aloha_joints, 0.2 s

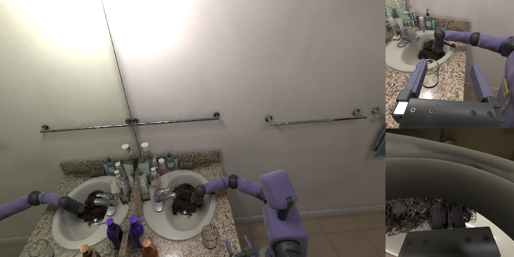R joints 79 44 -61 81 -126 97 -1, 485 -265 771, 19 -24 -95, -46 84 -30, 5. L joints 35 64 20 135 -49 55 -21, 293 115 1049, 29 -95 -7, -95 -29 -8, 68. Torso joints 192. Camera 409 561 1923, 7 -82 -57, -100 -5 -5
[0.610, 1.124, 0.344, 2.349, -0.862, 0.962, -0.366, 1.00, 1.384, 0.776, -1.068, 1.416, -2.194, 1.696, -0.011, 0.07, 0.192]

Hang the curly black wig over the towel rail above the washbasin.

[0.610, 1.124, 0.345, 2.349, -0.862, 0.963, -0.366, 1.00, 1.455, 0.753, -1.058, 1.383, -2.176, 1.755, -0.037, 0.06, 0.192]
